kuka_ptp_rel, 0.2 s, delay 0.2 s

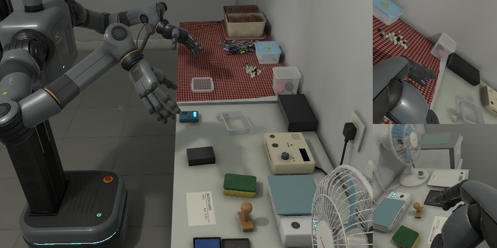R joints 9 78 2 135 37 -101 141, 533 -405 273, 68 9 -72, 2 -99 -10, 96, tips 17 -13 122, 29 106 123, 6 107 125, -18 107 121. L joints 19 58 -11 117 -120 52 -82, 570 112 199, 30 -86 -41, -85 -43 31, 96, tips 17 13 122, 29 -106 124, 6 -107 125, -18 -107 121. Torso joints 536. Camera 586 -1279 786, -2 82 -56, 100 0 -3

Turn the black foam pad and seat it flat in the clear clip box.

R: PTP_REL {A1 5.29, A2 -2.66, A3 -10.29, A4 -2.12, A5 -1.42, A6 -1.86, A7 -0.36}
